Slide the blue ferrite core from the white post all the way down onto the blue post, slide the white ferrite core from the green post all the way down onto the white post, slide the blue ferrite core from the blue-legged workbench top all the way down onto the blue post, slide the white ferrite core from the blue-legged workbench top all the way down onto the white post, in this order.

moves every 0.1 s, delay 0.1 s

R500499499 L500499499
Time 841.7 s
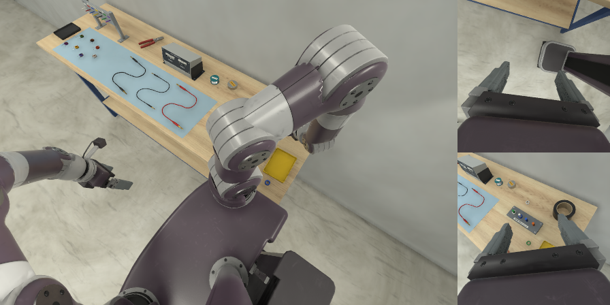C563 R554649363491563577599499512094e538547308 L405665307518597516583493445094e419555261

R499499499500499500500
R495501500500497500500
R489503501499493499500 L499500499
R481506501498487498500
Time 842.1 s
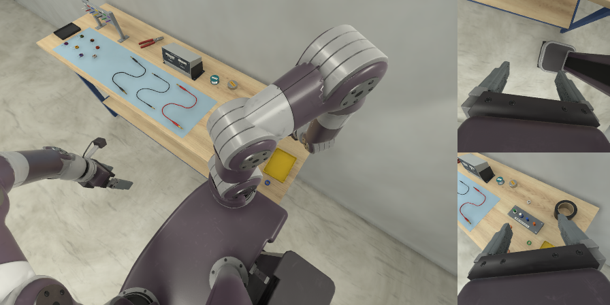C563 R552650364489563577599499516094e539548309 L405665307518597516583493445094e419555261

R474508501498482498500
R468511500498477497500e501508510 Le500499500
R463514497497472497500e501510513
R458516491497467496500e500511514 Le500499500
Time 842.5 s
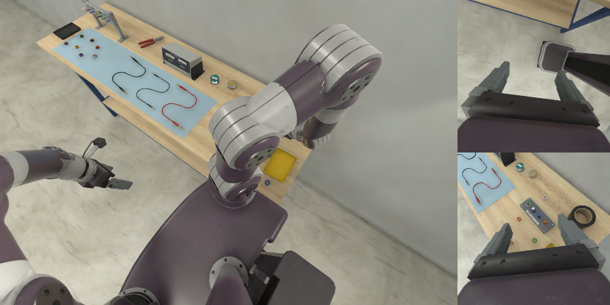C563 R540654364469567568589495545094e539549312 L405664307518597516583493445094e419555262

R456518485497462496500e499512516 Le500498500
R456521478496458495500
R460523471496454495500
R466524463497451495500
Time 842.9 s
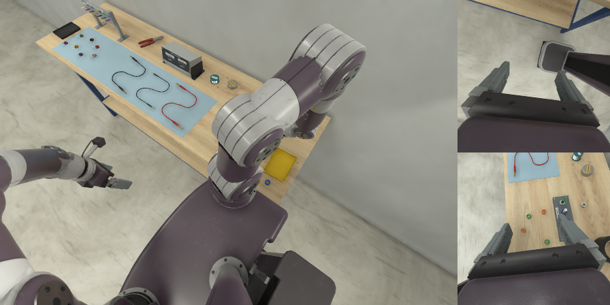C563 R522662357442573537548494588094e539554320 L405664307518597516583493445094e419554262

R474524457497447495500
R486525454497444494500
R498525454497442494500
R511524458497441495500
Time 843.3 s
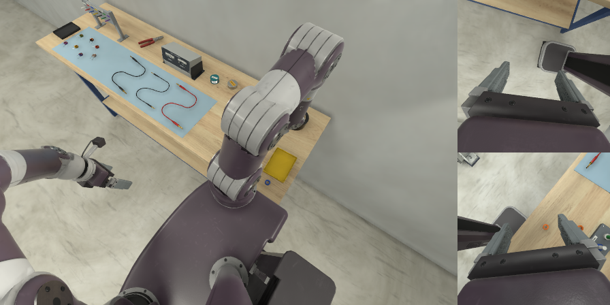C563 R513673338439578483468496595094e538560332 L405664307518597516583493445094e419554262

R524523466497439495500
R535522477497438494500
R543520491497437494500
R545518506497437494500
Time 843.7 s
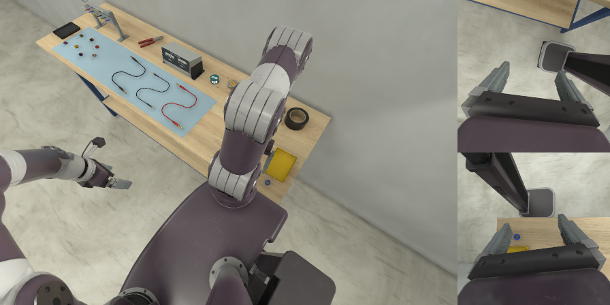C563 R525684325482579441405503532094e531569345 L405664307518597516583493445094e419554261

R544516522497438494500
R539513537497439494500
R530511549497440494500
R518510558497442493500
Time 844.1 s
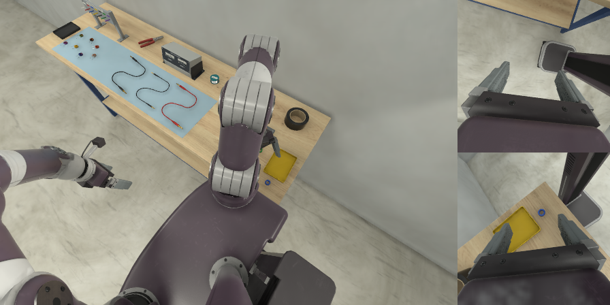C563 R543691337542575449418507443094e518578354 L405664307518597516583493445094e419554261

R506509563497445493500
R494507565498448493500
R483506563499451494500
R475505557499455494500
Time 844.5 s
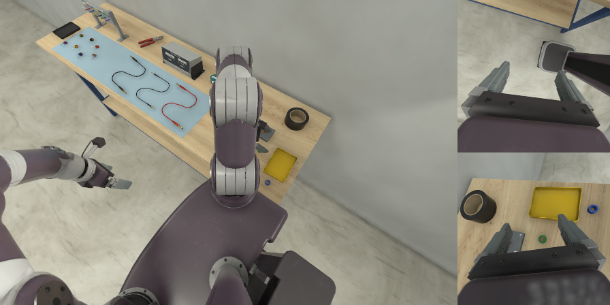C563 R544695365573568494486507401094e503586357 L405664307518597516583493445094e419554261

R469504550499459495500
R465503544499464495500
R464503535500469495500
R467502528500473496500
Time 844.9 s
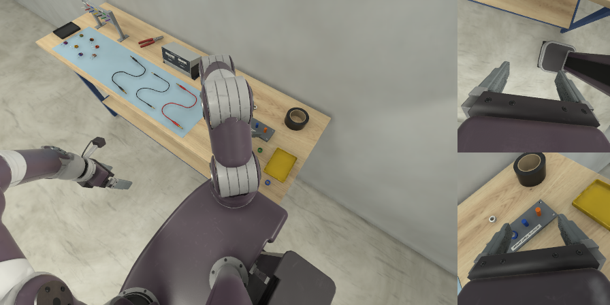C563 R530697386570563535543502410094e493592356 L405664307518597516583493445094e419554261

R471502521500478498500
R478501514500483498500
R485500508501489499500
R492499503501495500500
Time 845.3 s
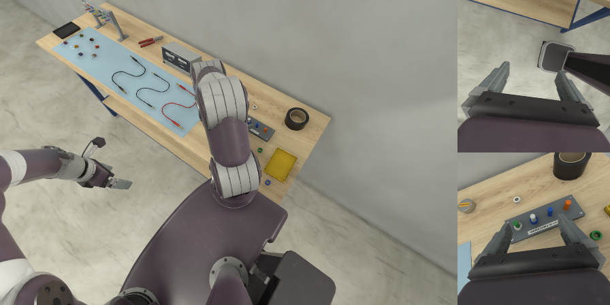C563 R519699395559560554568499427094e487595354 L405664307518597516583493445094e419554261

R497499500
R500499499500499500500
hold
hold
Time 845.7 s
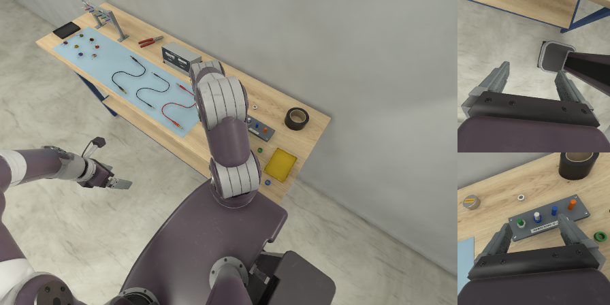C563 R518699395557560556570500429094e487595354 L405664307518597516583493445094e419554261

hold
hold
R500498498
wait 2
R501499498500500500460
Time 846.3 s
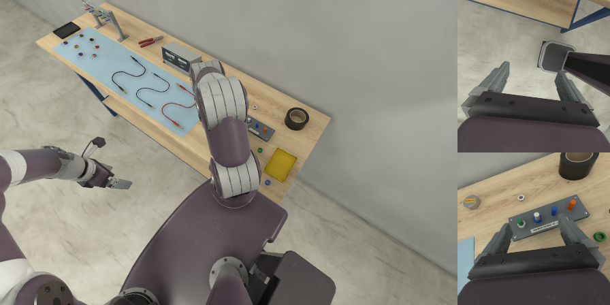C563 R518699395557560556570500429094e487595353 L405664307518597516583493445094e419554261

R501499498500500500460
R500499499500500500460
R500499499500500500484
hold
